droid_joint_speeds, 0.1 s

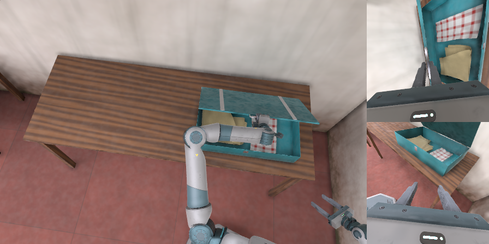R joints 90 82 -103 126 102 -30 -25, 536 -278 1017, 43 66 -62, 84 -54 0, 69. L joints 119 34 -108 104 65 -81 1, 754 219 1219, 70 24 -68, -64 -22 -74, 13. Torso joints 733. Base. Camera -46 286 2601, 38 19 -91, 46 -89 1

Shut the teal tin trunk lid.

[0.00, 0.00, 0.00, 0.00, 0.00, 0.00, 0.01, 0.46, -0.05, 0.00, -0.11, 0.33, -0.19, -0.07, 0.36, 0.90, -0.001, 0.000, 0.000, 0.00]
